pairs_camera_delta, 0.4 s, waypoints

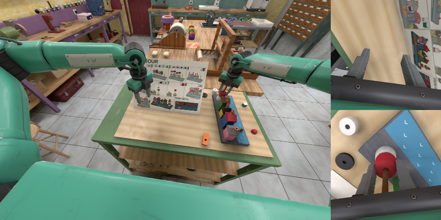R 369 -112 698, 0 64 77, 79 47 -39, 35. L -109 -64 558, 0 64 77, 61 -61 51, 57. Base. Camera 554, 0 -65 -76

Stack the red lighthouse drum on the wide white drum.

R: position x=+1 y=+4 z=+5 grip=+19 | L: position x=+0 y=+0 z=+0 | base forward=+0 left=+0 turn_left=+0.0
